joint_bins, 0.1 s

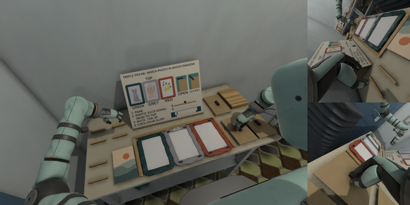R joints 31 80 -44 109 129 -65 -53, 375 -289 27, 1 0 -100, -1 100 0, 10, tips 13 25 105, 18 47 106, 3 48 105. L joints 46 59 -25 81 125 -92 -51, 549 303 116, 26 0 -97, 1 100 0, 34, tips 13 -16 104, 18 -63 105, 3 -63 105. Torso joints 250. Base. Camera 82 198 659, 69 -14 -71, -27 -96 -7

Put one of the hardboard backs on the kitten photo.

129 130 129 131 130 127 130 0 128 128 128 128 128 128 128 128 128 128 128 128 128 128 128 128 109 128 128 128 128 128 128 128 128 128 128 128 128 128
